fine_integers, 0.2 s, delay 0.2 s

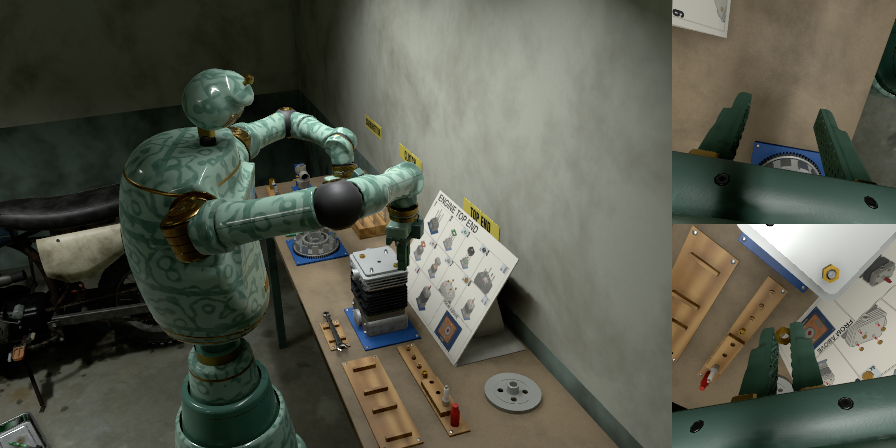R 493 -74 235, 0 0 -100, 39 92 0, 12. L 370 251 207, 7 -20 -98, -97 -26 -1, 56. Base. Camera 380 -1330 976, -3 89 -45, 100 0 -6
49278,-7400,23504,-6197,-30770,41,1211,37021,25109,20661,23920,-18344,2601,5568,0,0,0

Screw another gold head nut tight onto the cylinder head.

46635,2985,22702,2827,-31269,5,0,37032,25098,20672,23918,-18343,2608,5568,1,0,-1
